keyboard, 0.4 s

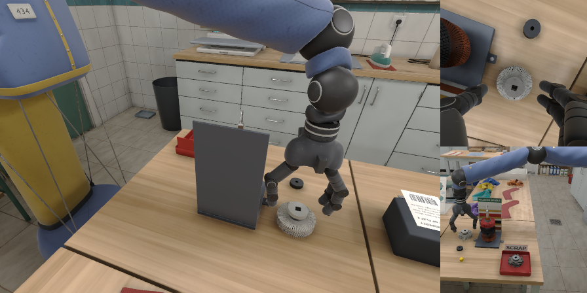R 189 388 372, -1 100 -1, 100 1 -7, 100, tips 0 -62 176, 15 60 178, -15 60 178. Camera 460, 1 54 84, 100 -1 0

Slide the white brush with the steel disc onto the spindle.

> f38 x7 thumb 0 6 0 index 0 -3 0 middle 0 -3 0
